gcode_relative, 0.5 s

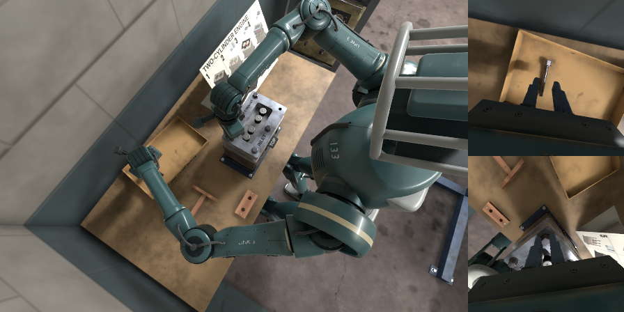R 405 92 226, 0 0 -100, 90 -45 0, 16. L 636 305 74, 29 -2 -96, -5 -100 0, 26. Base. Camera 230 339 898, 17 -27 -95, -86 -52 -1

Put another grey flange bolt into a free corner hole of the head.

T1 G91 G1 X-0.4 Y0.2 Z-0.2 A-0.2 B-0.3 C-64.1 S0.0
